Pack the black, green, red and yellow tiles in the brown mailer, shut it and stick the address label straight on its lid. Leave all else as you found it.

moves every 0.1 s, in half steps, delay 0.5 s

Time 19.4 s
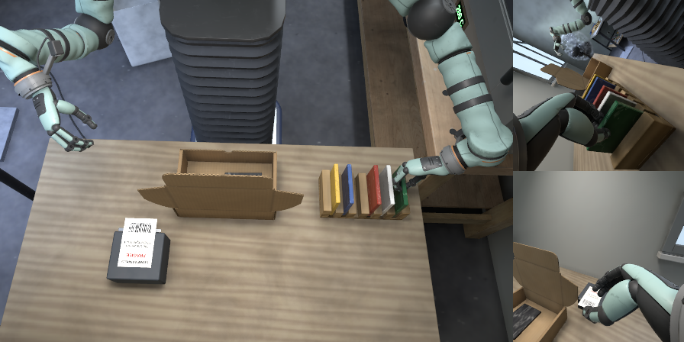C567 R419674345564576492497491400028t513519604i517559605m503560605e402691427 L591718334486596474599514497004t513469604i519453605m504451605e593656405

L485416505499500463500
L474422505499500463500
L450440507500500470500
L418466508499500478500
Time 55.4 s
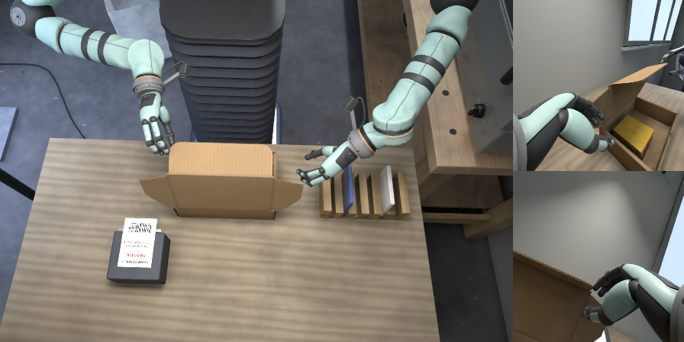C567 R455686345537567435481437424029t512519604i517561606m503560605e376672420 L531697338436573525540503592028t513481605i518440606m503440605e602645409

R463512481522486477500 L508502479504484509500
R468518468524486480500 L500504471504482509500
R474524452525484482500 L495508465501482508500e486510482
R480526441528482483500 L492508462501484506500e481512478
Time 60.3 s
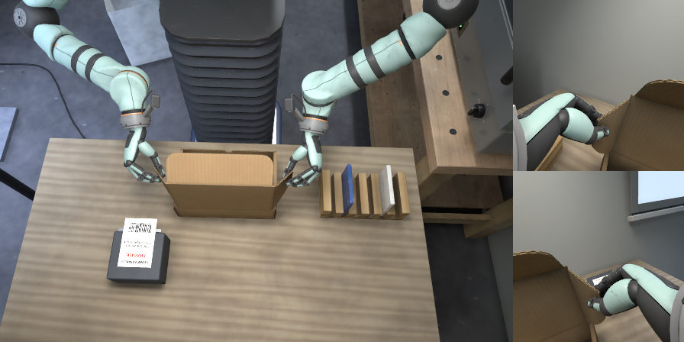C567 R449701333563558448436500423000t513533604i518545606m504543605e378674419 L520701331434558452441501581000t513466604i518455606m504456604e590632391

R506496504t502512496i499490496m500496498 Lt503488496i502512496m500502500
R510496507499494498500t501504499i500497499m501499499 L493498508500506500500t501496499i501504499m500501500
R514496511499490498500t500499500i500501500m500501500e498504505 L488498512500510500500t500501500i499500500m500499500
R518496516500484500500i500501500m500502500e498504510 L482498514500516500500i499499500
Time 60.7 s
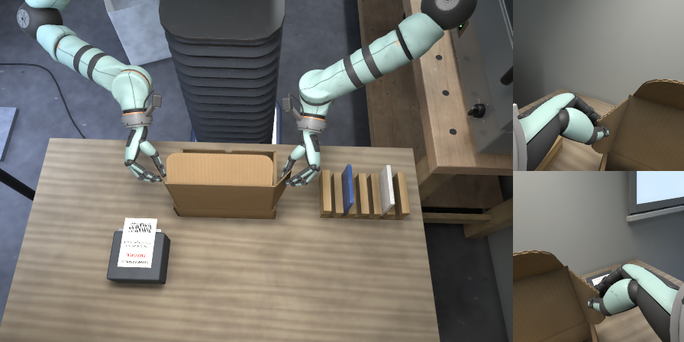C567 R449701333562558447436500423000t513533604i518545606m504543605e379675420 L520700331434557451441501580000t513466604i514455606m504456604e589632390

R520496515500478500500t500499500i500501500m500502500e492494501 L479498516500522500500t500502499i499498499m500498499
R524496514500472500500t500499499i500500499m500502499e482478488 L479496516501528502500t500502499i499498499m500498499
R525496511499468498500t500496499i500505499m500506499e478468481 L478498514501532502500t500504499i499496498m500495499
R524496509499468498500t499490499i500509498m501512500e479464477 L478496510500532500500t499510499i501490498m500489499
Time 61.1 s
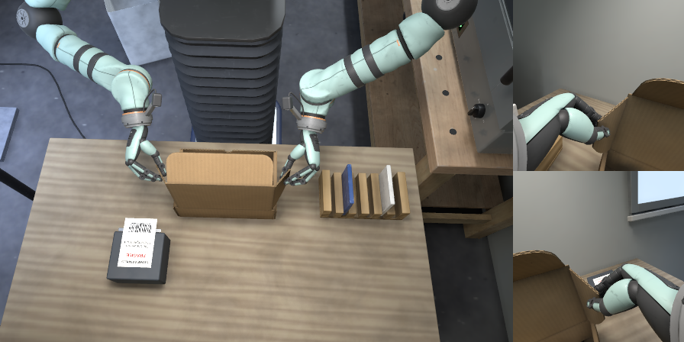C567 R450701334564558449437500422000t513532605i517546606m503544605e378675420 L519700332433558452442501582000t513467605i516454606m504456605e589632390

R523496507500468500500t498485498i501513496m501515500 L480498509500530500500t499516499i503487497m500486500
R516496506500474500500t498485499i501509496m500513501 L484498507500526500500t499516499i503489497
R506496504499480498500t499494500i501506497m500507500 L491496504500520500500t500508500i505492498m500495501
R485498500500480500500t500500501i501501498 L513494499500518500500t500500501i505496499
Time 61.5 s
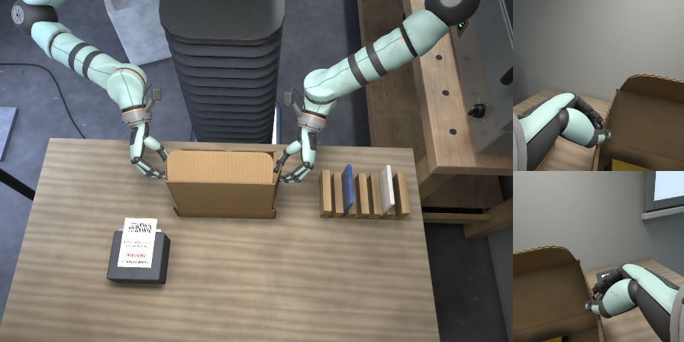C567 R453701337571558460451500413011t514527605i517554608m503547605e376673421 L516701335426557464456501590010t513472604i513447607m504451605e591631391

R464496498500480500500t500503501i501498500 L532494494501520502500i505499500
R459496496500482500500i501497501 L541496493501520502500i504501501
R461498496500482500500i501496501 L537496494498518501500t500498500i502502502
R463498495500482500500t500501500i500496502 L531498495498518501500i499504502
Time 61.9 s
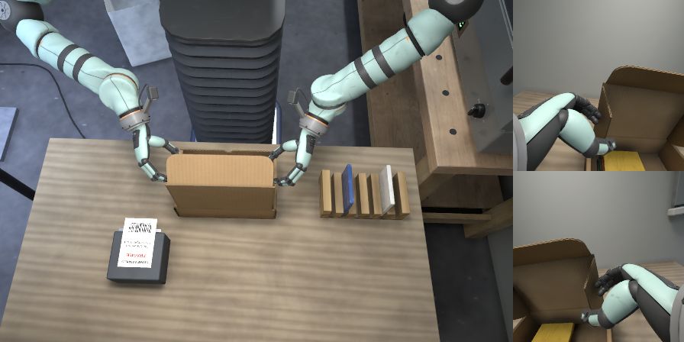C567 R457701339578558474469500405041t512512604i517568604m504562605e372666417 L512701337421558479475501597040t512488604i515433603m503437605e592631393

R463496497500484500500 L526498495501518502500i497504502
R464496492500482500500i499498501 L530498489499520498500i497504501e512622580
R461496487500476500500 L546496481498522496500e488632576
R465492481500472500500 L547492477500524500500e471596537
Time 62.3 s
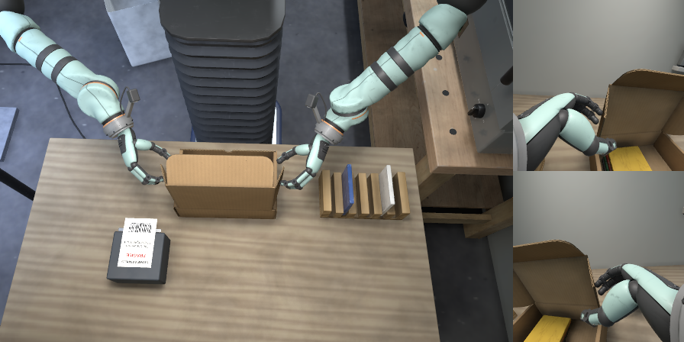C567 R450701338580558485482500402039t512514605i518568603m504563605e367657415 L519700336418557491489500599039t513486605i520431603m503436605e597631398

R484488465500468500500 L519488465499530503500
R507486451500466500500e555462427 L488482453498534501500
R519484444501464502500e570478427 L474480446500536500500
R521484449501464502500 L473482449500536500500
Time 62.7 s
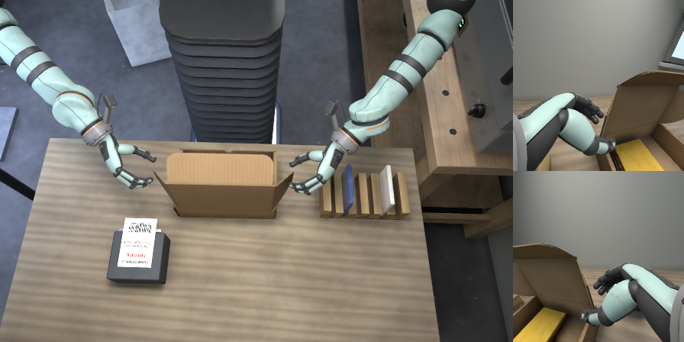C567 R442701336582557497497500400037t512515605i518564605m504563605e363646412 L526701334419558503504500600036t513485604i518436606m503436605e602648411

R518484461500472500500 L478484461497528499500
R513484475500482500500 L485486476497518499500
R507488490500490500500 L492490493499510498500
L498492501
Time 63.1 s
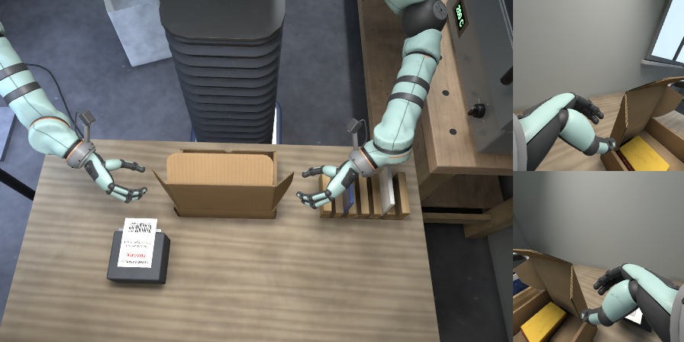C567 R440698328580557517521499402037t512515605i518564605m504563605e370634399 L529699326421557522527500596036t513485604i518436606m503436605e593661409

hold
hold
R516498506 L484498507
R535500510 L467498515500498500500
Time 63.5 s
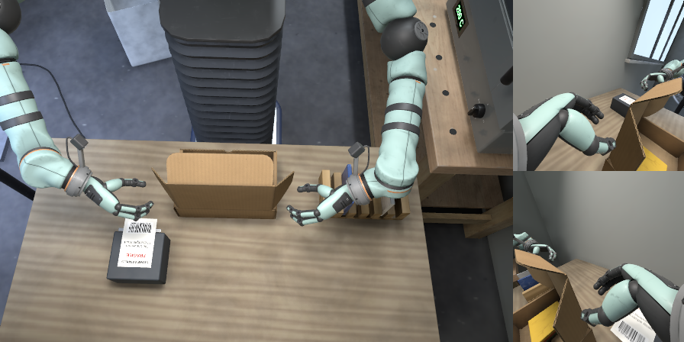C567 R443696320575557532539500408037t512515605i518564605m504563605e384634388 L525696318426557536545501589036t513485604i518436606m503436605e579659394

R544498515 L461498520
R545496517 L458498523
R540496521498500501500 L461496526
R533498529494500501500 L469498529496498502500
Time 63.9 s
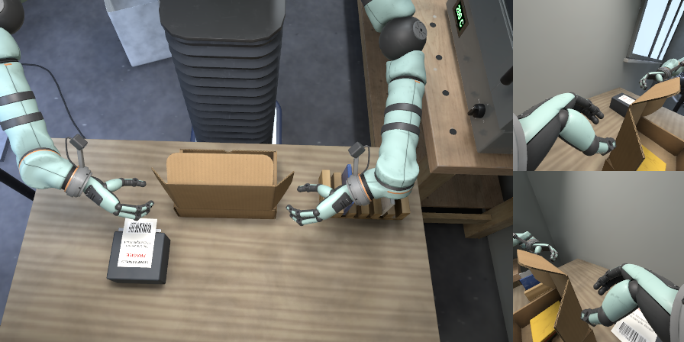C567 R444696320575557533540500408037t512515605i518564605m504563605e386634387 L524696318427558537545501589036t513485604i518436606m503436605e578658393

R523504538487500499500t502501500 L480504538487498501500
R514510546478500499500 L489510549477500502500t502499500
R508514551471500500500 L493514553470500502500t503499500
R507518554470500500500t503502499 L495518553468500501500t503499500
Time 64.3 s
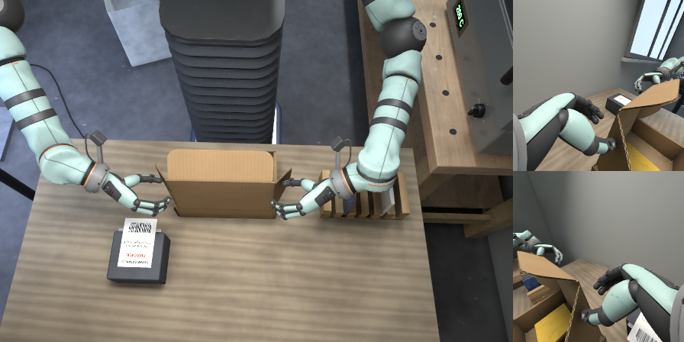C567 R453696323575558533540500408037t512515605i518564605m504563605e386633386 L515696322427558536545500589036t512485604i518436606m503436605e579660395

R505524550467502499500t504501500 L498524549468500501500
R503528547467502499500t504501500 L501528546466500502500t504499501
R501530541467500499500 L501532541466500502500
R499534538467500499500t503501500 L499534538468500501500t503499501e485544555
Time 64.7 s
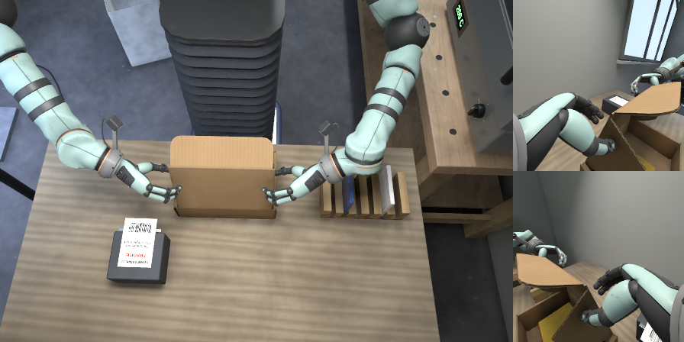C567 R458698331575561525540488409037t511514605i518564605m504563605e381635390 L512698330426561528544512589037t511486604i518436606m503436605e584665402

R499534533467500499500 L501534532470500500500t503499500
R499534527471500500500 L503534527472500501500
R498528521478502499500i500499500 L503530521477500502500
R500522515483502501500i500499501 L500522515483500501500
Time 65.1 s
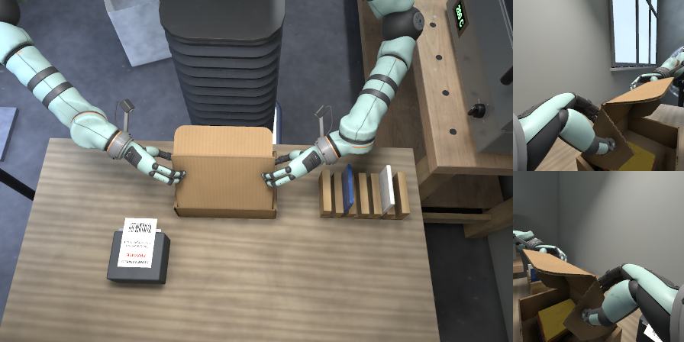C567 R458704341574566509540467414036t512515604i518564605m504564605e373648402 L512704339426566512544534583036t512485604i518436606m503436605e587674416

R501512508 L500512509491500500500i500501499
R500502504497500499500t502501501i500498501m499499500
Li500502499
R501498502500500500500m499498500
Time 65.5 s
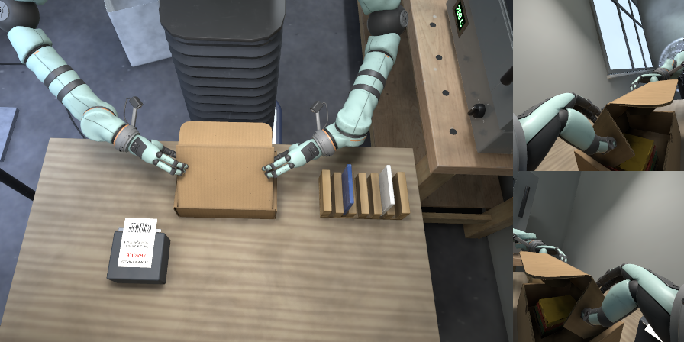C567 R458712346574567494540448424037t513515604i518564605m504564605e372663414 L512711345426567497544552574036t513485605i518436606m504436605e582683428

R499496503t501499500i500501499m500501500 Lt501499499
R485486507t501492500i500508499m500507500 Lm500502499
R473472514498500501500t501488500i500512499m500511500 Li500501500
R490450535496500500500i500509500m500508500
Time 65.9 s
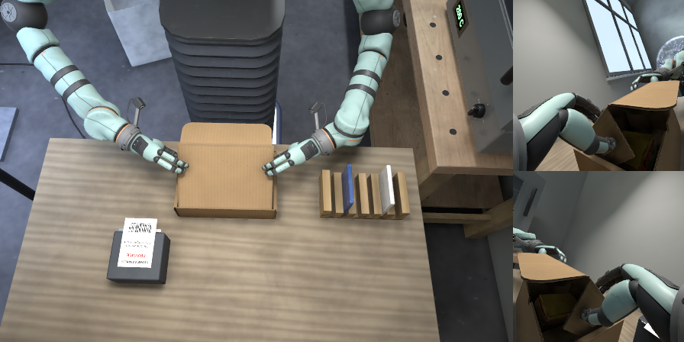C567 R458714348574566490540444428037t513515605i518564606m503565605e373669418 L513714346426566493544556570037t513485605i518436605m504436605e579686431

R516432556493500499500t499496499i500504500 Lt500497500
R537428564491500500500 Lt500493500i500503500m500502500
R555436559491498500500
R578460537 Li500504500m500503500
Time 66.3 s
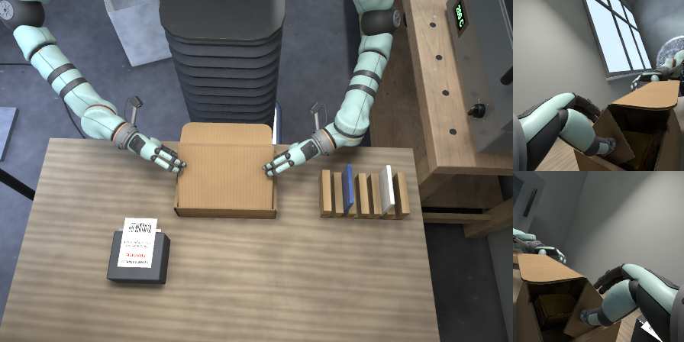C567 R455712348574566490540444428045t514511605i518568605m503568605e372668419 L513714346426566493544556570037t513486604i518436605m504436605e579686431

R599488515 Lt501494500
R607500505500500500500 Lt501494499m500504499
R604504502 Lt501496500
R582512503 Lt501498500i500502500m500502500
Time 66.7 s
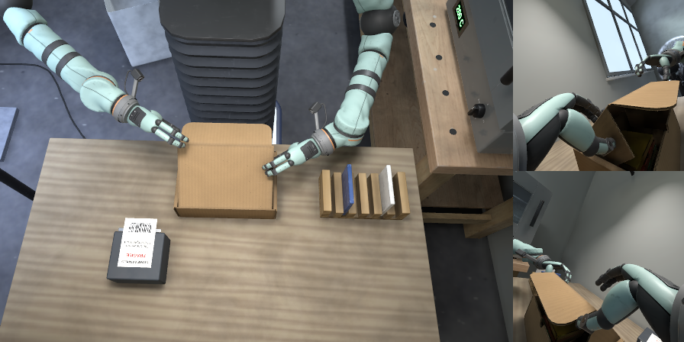C567 R460698360574566486540440431057t513504604i518574605m503574605e365664426 L513714346426567493544556570036t512484604i518436605m504435605e579686431

R557520501 Lt501500500i500501500
R527534492 Lt501501500
R506542484 Li500501500
R497540473
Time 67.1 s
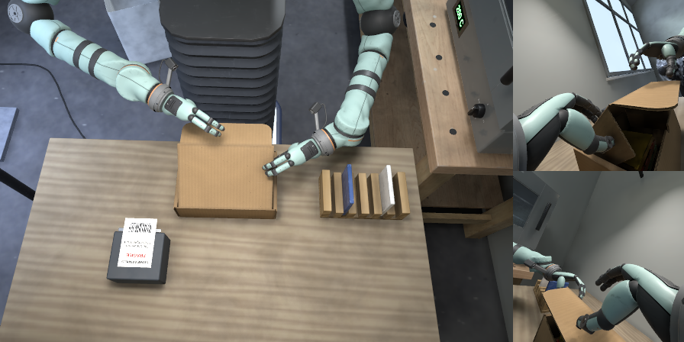C567 R481696363574566485540439432057t513505604i518574605m503574605e374672421 L513714346426566494544556570032t512482604i518437605m504436605e579686431

R497534464t498501500 Lt501500500
R497524460 Lm500501500
R497516464t495503501
R497514479 L497504503t501500500i500499500
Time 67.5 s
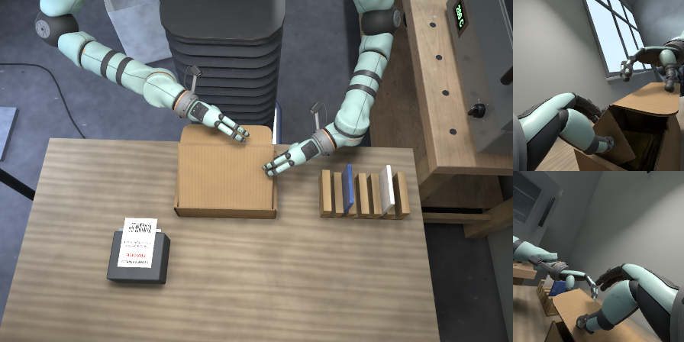C567 R492703361574566485541439432057t514504604i518574605m503574605e386679419 L513714346426566493544556570034t512483604i518437605m504436606e579686431

R498516496t494505501 L498510505
R498518505t493506500 L499512507
R498518505 L500514504t502500500
R498516505t493506499 L499514503
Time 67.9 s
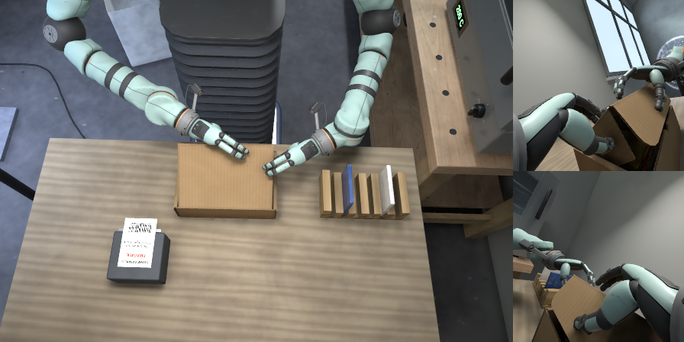C567 R492710354574566486541439432060t516502604i518574605m503574605e391680416 L513714346426567493544556570034t511484604i518437605m504436606e579686431

R500514504 L499512503
R499508503t495505499
L498504501
Rt496505500
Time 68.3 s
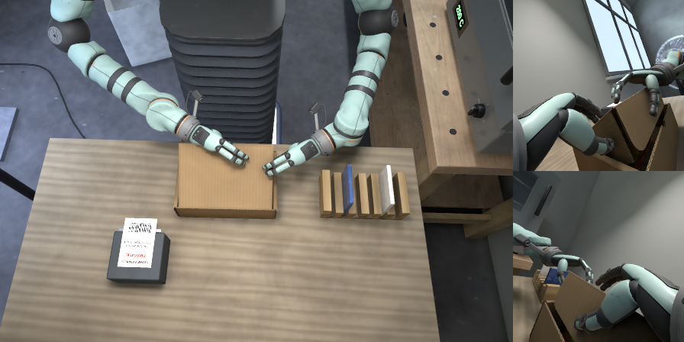C567 R492714353574566486541439432059t514503605i518574605m503574605e393681416 L513716347426566493544556570036t511484604i518436605m504435606e578687432

hold
R496496502t497503500i500502500m501502500
R491498510t497502500 Lt502500500m499502499
R487502519 Lt502501500i500498500m499501499
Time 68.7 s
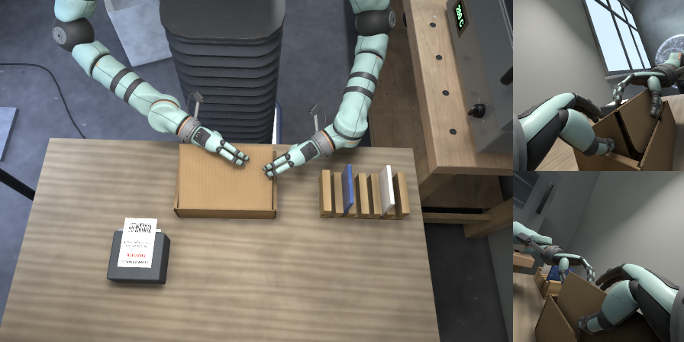C567 R492717354574566485540439432057t512504604i518574605m503574605e394683418 L513718347425566493544556570037t511485604i518436605m504434606e577688432

R486508524m500501500 Lt502502500m499500499
R490514526t499500500 L500496500t501502500i500498500
R493524523t502497500 L507484501t502502500
R497530519t503497500i500499500m500496500 L516468502
R499532513t503497500i500498500m500494500 L522460499502494499500t501501500
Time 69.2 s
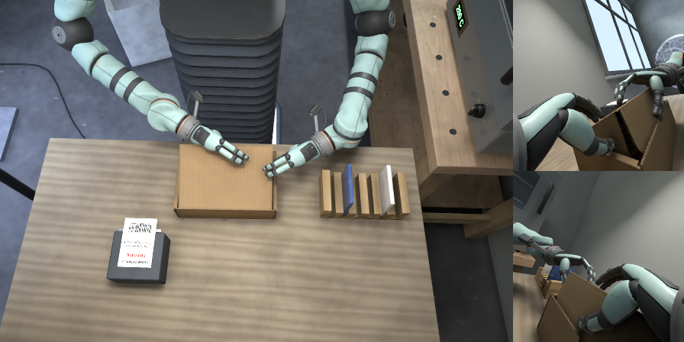C567 R491717355574566485540439432058t512505604i518576605m504575605e394684419 L513718347425566493544556570038t511485604i518436605m504434606e577688432

R498532510 L520456491506488499500
R500530509m500493499 L510464483510482498500
R499524507m500492499 L498472475512476497500
R499514503 L494476472512474497500
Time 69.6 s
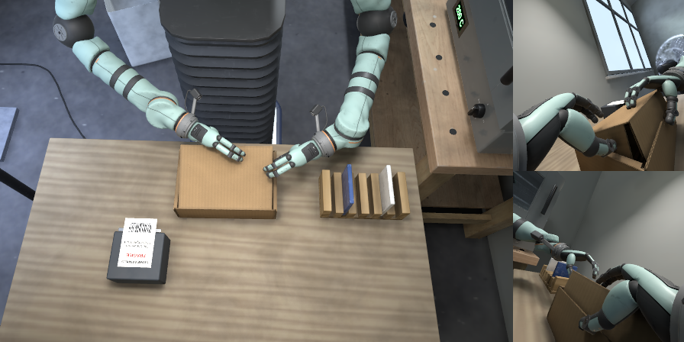C567 R489722359574566485541439432062t510505604i518577605m504580605e393686424 L514717347426567494544556571041t513487604i518434605m503434605e578687432

R499504503m499493500 L495478474512474497500
L496482482510480498500
L497484488506486499500
hold
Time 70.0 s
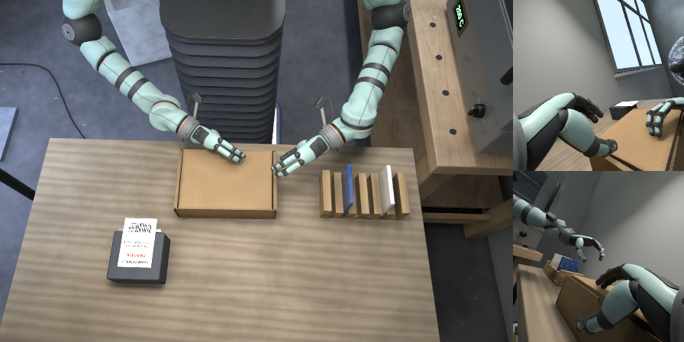C567 R489729361574566485541439432062t512503604i518576605m504578605e396688427 L517709344428568490537551578041t513488604i518434605m503434605e585683432

Rm499493500
hold
hold
Rm499492500
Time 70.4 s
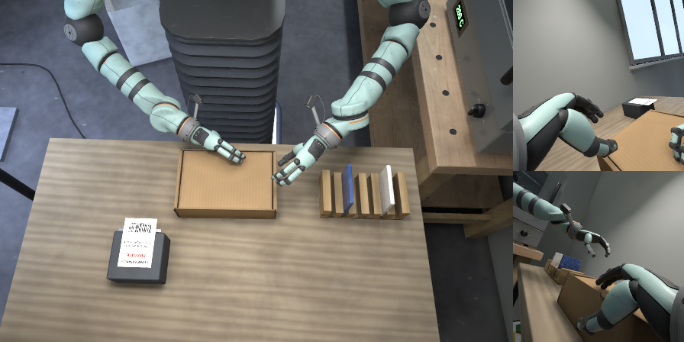C567 R489730361574565485540439432061t513503604i518576605m504577605e397689427 L517705338431571483524544587041t513488604i518434605m503434605e592674426

hold
Rm499492501 L496496502
hold
Rm500492500
hold
Rm500491500
R501498502t500503500i500497500m500496500 Lt499497500i500503500m500502500
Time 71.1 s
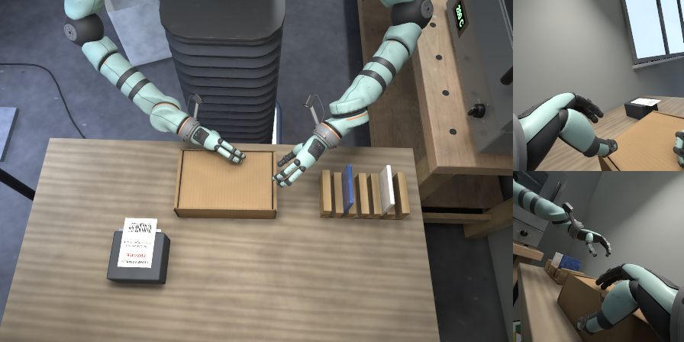C567 R490730361574565485540439432061t513503604i518576605m503577605e397689427 L517705338431571482522543588041t513488604i518434605m503434605e593673425

R499478503t500509500i500491500m500499500 L497498503501498497500t499495500i500505500m500504500
R498454505t500512500i500488500m500501499 L495498502505496496500i500505500m500504500e495508502
R494426505500502500500t500512500i500488500 L492496501508494494500t500495500i500505500m500504500
R481414502496506500500t500501500i500499500m500497500 L493496499509490491500t500496500i500505500m500504500
R456430494488514499500t500505500i500498500m500492500 L495498498509486491500t500496500i500505500m500504500
R432456485484524498500t500502500i500498500m500495500 L492498497511486491500t500496500i500505500m500504500
